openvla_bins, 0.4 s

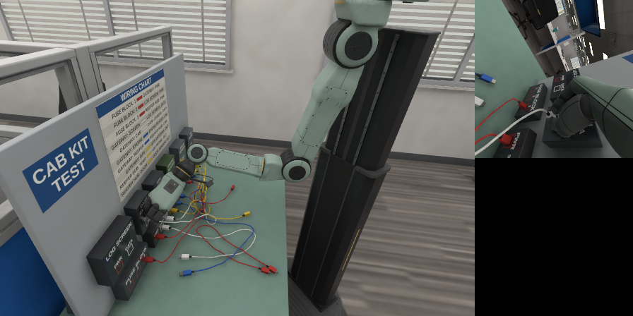R -281 206 861, -56 71 43, -23 36 -90, 0, tips 17 43 148, 23 70 150, 8 54 76, -14 52 67. Base. Camera 816, 4 -85 -53

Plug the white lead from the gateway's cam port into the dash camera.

133 128 126 128 135 131 0 128 128 128 128 128 128 128 128 128 128 128 128 128 128 128
